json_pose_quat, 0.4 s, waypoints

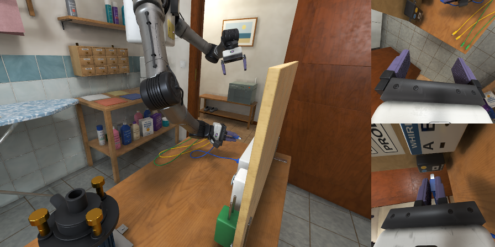R 414 -217 110, 99 6 -16, -15 -16 -98, 13. L 422 -2 394, 19 -33 -92, -94 20 -27, 94. Base. Camera 232 -956 462, -6 93 -37, 100 7 3
{"right": {"position": [0.414, -0.217, 0.110], "rotation": [0.436, -0.592, 0.480, -0.479], "gripper": 0.013}, "left": {"position": [0.422, -0.002, 0.394], "rotation": [0.027, 0.601, -0.775, 0.195], "gripper": 0.094}, "base": [0.000, 0.000, 0.000]}

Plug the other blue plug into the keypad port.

{"right": {"position": [0.490, -0.144, 0.089], "rotation": [0.530, -0.528, 0.473, -0.465], "gripper": 0.000}}
